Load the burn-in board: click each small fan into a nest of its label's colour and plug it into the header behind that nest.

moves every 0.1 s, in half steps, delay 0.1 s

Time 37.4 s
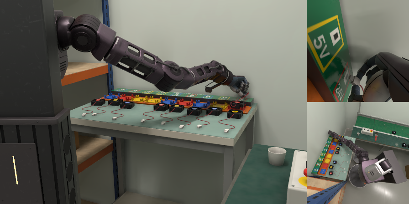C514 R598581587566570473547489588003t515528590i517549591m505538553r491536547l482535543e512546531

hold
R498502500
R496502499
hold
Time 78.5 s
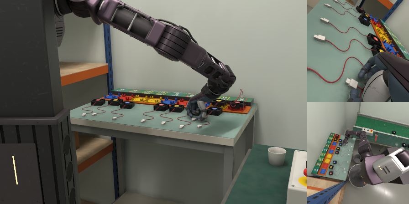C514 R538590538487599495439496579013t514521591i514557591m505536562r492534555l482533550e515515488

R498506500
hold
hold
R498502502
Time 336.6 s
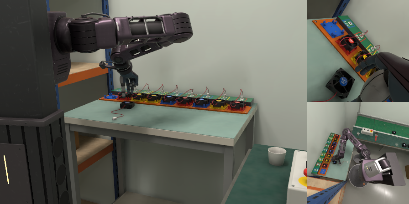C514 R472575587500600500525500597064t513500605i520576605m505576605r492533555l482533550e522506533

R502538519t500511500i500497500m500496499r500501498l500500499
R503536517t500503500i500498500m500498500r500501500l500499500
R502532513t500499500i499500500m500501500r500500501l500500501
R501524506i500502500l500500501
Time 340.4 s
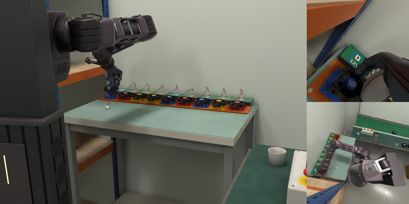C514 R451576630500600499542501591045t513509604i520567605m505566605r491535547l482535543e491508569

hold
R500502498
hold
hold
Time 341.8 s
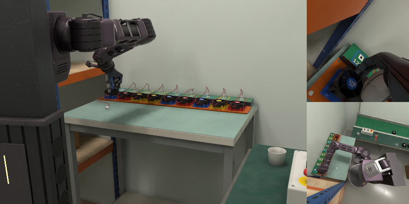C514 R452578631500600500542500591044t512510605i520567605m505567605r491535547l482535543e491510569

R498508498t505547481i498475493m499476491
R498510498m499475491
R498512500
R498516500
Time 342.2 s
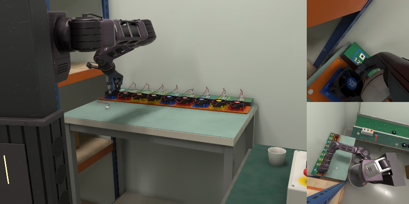C514 R452580631499600500541500591043t513511605i519567605m505566605r491536547l482535543e491511569

R498522500
R498530498e493512503
R498536498
R498536498
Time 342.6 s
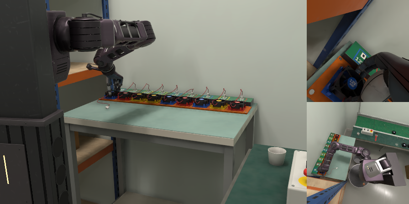C514 R452581631499600501541499591043t512510604i519566605m505566605r491536547l482535543e490511569

hold
R498534498
R498532498
R498522498
R498510498
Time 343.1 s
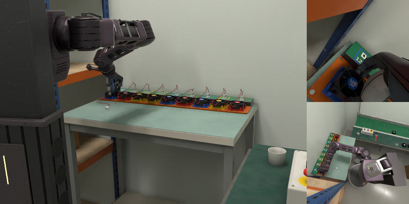C514 R452582631499600501541499591043t512510604i519566605m505566605r491536547l482535543e490511569

R498502498
R498496498
R498496498
R498496498
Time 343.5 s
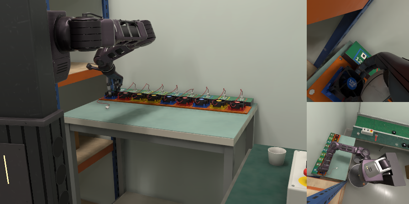C514 R452581631499600500541501591043t512510604i519566605m505566605r491536547l482535543e491511569

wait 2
R498498498t502526495i499487498m500487497
Rt500499500i500499500m500499500
Rt500498500i500502500m500502500
Rt500496500i500504500m500504500
R496496497t500490499i500510500m500510500r500500501l500500501
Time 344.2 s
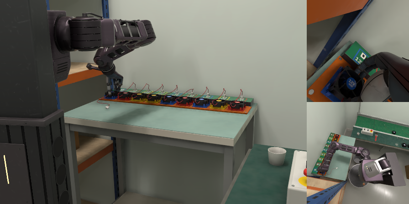C514 R452581631500600500541500591049t513507604i519568605m505568605r491536547l482535543e491511569

R498492498i500513500m500512500r500497503l501498502
R498484500t500496500i500506500m500506500r500498505l500498505
R498474500t500501501i501500500m500501500r500499503l500499503
R496464499m500498500r500500502l500500502
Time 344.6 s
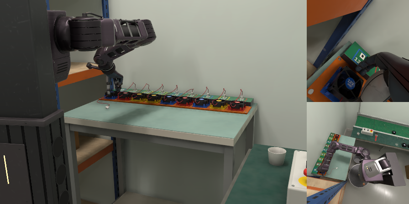C514 R452579631500600500541500591067t513499604i519579605m506578605r492534551l482533546e491509568

R498462498t500502500r500500502l501500501
R498470498i500499500
R498480500t500501500r500500502l500500501
R496490499r500500502l500500501
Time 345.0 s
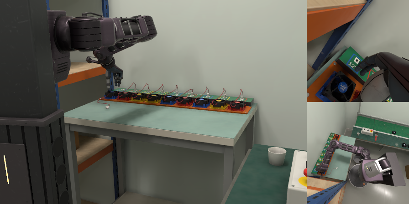C514 R452573630499600500541500591063t513501604i520577605m506577605r492534553l482533548e492506568

Rl500500501
Rr500500502l500500501
Rr500500501l500500501
hold
Ri500501500m500499500
Rt500497500i498504500m499489497
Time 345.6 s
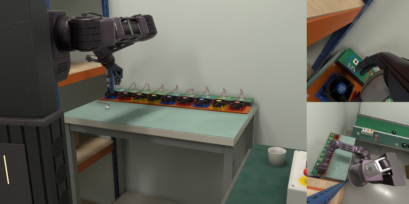C514 R452572631499600500541500591062t513502605i520577605m506576605r492534555l482533550e492506568

Rt500493500i496508500m499471485
Rt500490499i494510499m499466469
Rt500491498i495508498m500474462
hold
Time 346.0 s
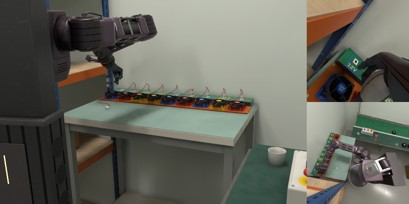C514 R452572631499600500541500591059t513492604i515588604m504540575r492534555l482533550e492506568

Rm501497489
Rt500499500i499502499m501499496
hold
Rm500500499
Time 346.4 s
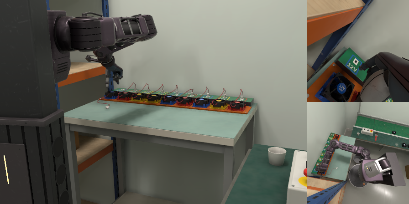C514 R452572631499600500541500591060t513489603i513586605m505536563r492534555l482533550e492506568

hold
hold
R492492478500508498500t500506501i500495500e493476503
R488488457499516496500t500510499i500488493e489458504
R488486436499526494500t500513494i500489491e485450505
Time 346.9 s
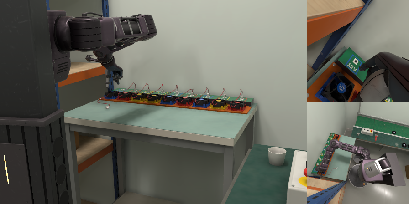C514 R451571628500600500544500590054t513493604i513582606m505537562r492534555l482533550e491502568

R492488429497532493500t500513488i500492487e476448507
R496494428497538493500t500511488i500492490e467446510
R500498429495540493500t501511492i501490495e461448511
R501500433495540493500t501510497i501490498e453448511
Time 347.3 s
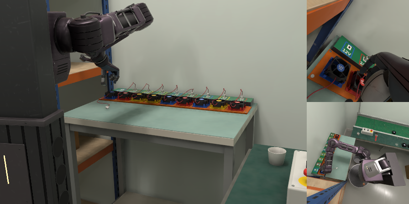C514 R450570615504600499563499578030t513509593i513568592m505537562r492534555l482533550e486492570

R503500433493540493500t501506499i501495500e447448510
R504502431493542493500i501495500e445454509
R504506429493540493500e449464508
R501514425493538493500t500501500e451476509
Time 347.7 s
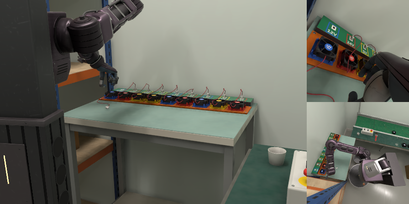C514 R452570601507600494582498557018t514517591i514559592m505537562r492534555l482533550e476483571

R499522424495534495500t500502500i500499500e449486510
R496530438497524495500t500504500e453494511
R493532456496512497500t500501499i500497499l501500500e467506512
R495522474t500505498i501493497m500500498r500501498l501500499e482512509
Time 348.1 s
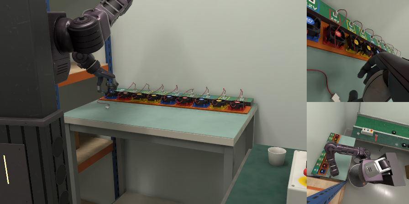C514 R452575588509599490591496540015t514520591i514557592m505537562r492534555l482533550e467481573

Rt500501499i500498499m500500499r500501500l501500500
R498502498t500501501i499503501m500500501l500500501
Ri499504502m500500501r500500501l500500501
hold
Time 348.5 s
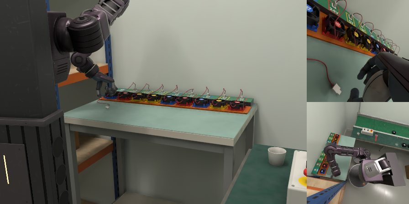C514 R452577586509599489592496540012t514522590i514556591m505537562r492534555l482533550e466482574

hold
R495510503
R493524507
R490538510
R490546510
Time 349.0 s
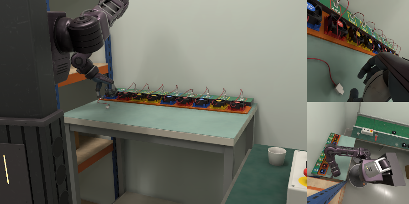C514 R451580587509599488592496540013t514522591i514557592m505537562r492534556l482533550e465486575

R493544507
R495538503502498500500
R498526502
R498516500
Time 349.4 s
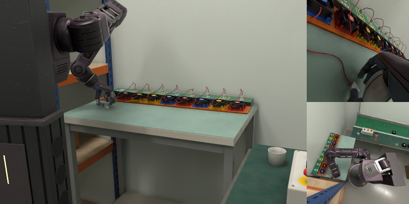C514 R450589588509599489591496540013t514522591i514557592m505537562r492534556l482533550e463493577

R498506500
hold
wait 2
Rt501505500i501495500
hold
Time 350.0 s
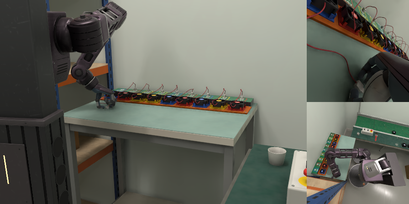C514 R450590588509599489591496540012t514522591i514557592m505537562r492534556l482533550e463494578

Ri501495500
Rt500502500i500495500
Ri500495500
Rt500501500i501495500
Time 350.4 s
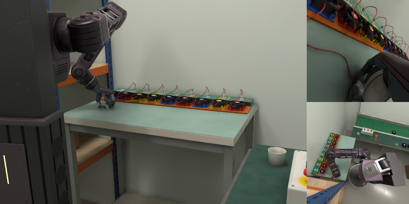C514 R450590589509599489591496540004t515527591i515551592m505537562r492534556l482533550e463494578

Rt500499499i500498499
Rt500502498i500497498m500500498r500500498l500500499
Rt501505496i501495496m500500497l500500498
Rt501506497r500500497l501500498
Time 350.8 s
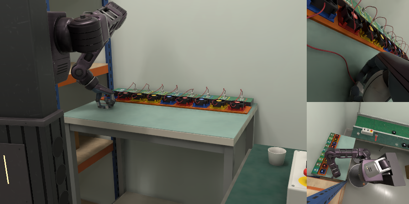C514 R450590588509599489591496540004t515526590i515549591m505537561r492534555l482533549e463494578

Rt501507498i501494498m500500497l501500498
Rr500500498l501500498
Rm500500497r500500498l500500498
Ri501494497r500500498l500500498
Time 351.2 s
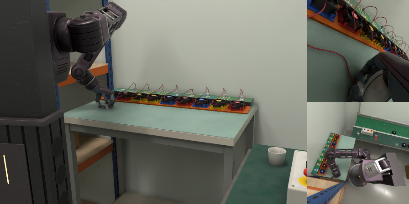C514 R450590588509599489591496540003t515527590i515549592m505537557r492534552l483533547e463494578

hold
Rm500500498r500500498l500500498
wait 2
Rm500501498r500501498l500501499
R498490500
R498476502
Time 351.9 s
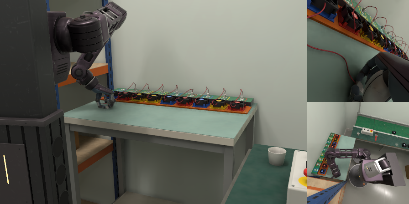C514 R450590589509599489591496540004t515527590i515549592m505537553r492535548l482534543e463494577

R498454508504494501500e506456489
R498438518509488504500e507444483
R494434538515480507500
R495442556521474508500
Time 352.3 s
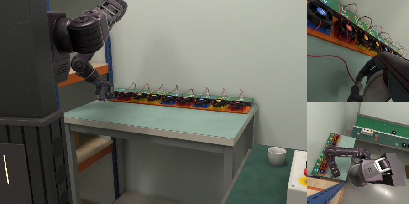C514 R449579593507600495588496547004t515527590i515549592m505538553r492535548l482534543e465484575

R494462568522472511500e542484484
R496478573522470513500r499501499l500501499e557518489
R499490573522472513500e565530491
R502496570522472513500e557528489
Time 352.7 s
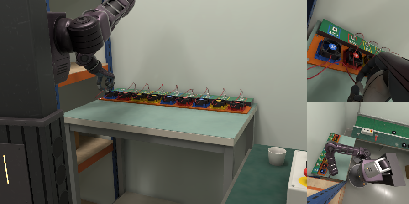C514 R448573608498599511578495563004t515527590i515549592m505538553r491535547l482535543e475484572

R503500566522472515500e562538486
R505500566519470516500e569548481
R509502567519470516500e574558476
R510506569519472518500e568568475
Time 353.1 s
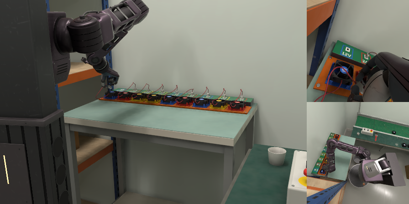C514 R449573622485596522564493576004t515527590i515549592m505538553r491536547l482535542e488492569

R512508572521472518500e563570472
R516508575518472520500e546562477
R516514581518472520500e528550483
R519516588516472520500
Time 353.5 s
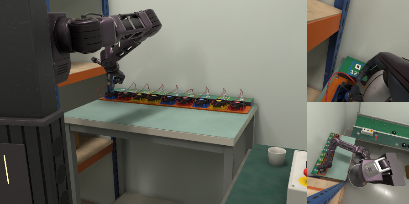C514 R451575637467590528549491586004t515527590i515549592m505538553r491536547l482535542e497504565

R520522584513476517500
R520522573509482514500
R516522554506490509500
R509518535
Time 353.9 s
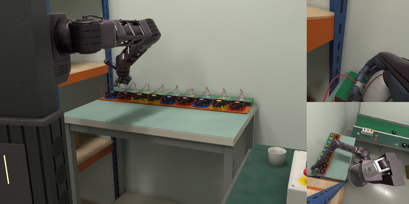C514 R455579652455585529538489592004t515527590i515549592m505538553r491536547l482535542e494512567

R505510517
hold
R498500500
hold
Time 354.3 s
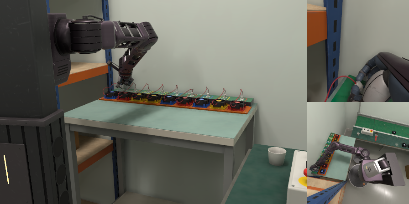C514 R456580655455584529538489592004t515527590i515549592m505538553r491536547l482535542e492513568

hold
hold
R498502498505500497500
R498504498507502495500
R500506500507502497500
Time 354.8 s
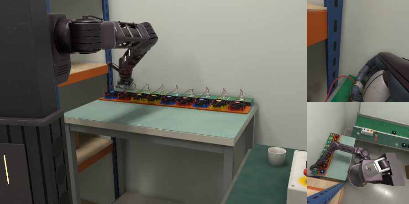C514 R456581655456584531538487591004t515527590i515549592m505538553r491536547l482535542e493515567

R500504502
R500504500
R498502500
R500502498
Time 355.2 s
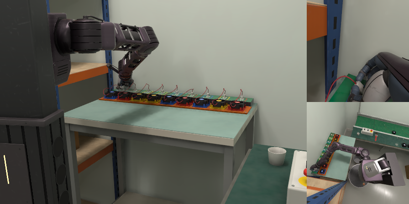C514 R456582655456584533539485591004t515527590i515549592m505538553r491536547l482535542e493517567

hold
hold
hold
R498498498504500509500
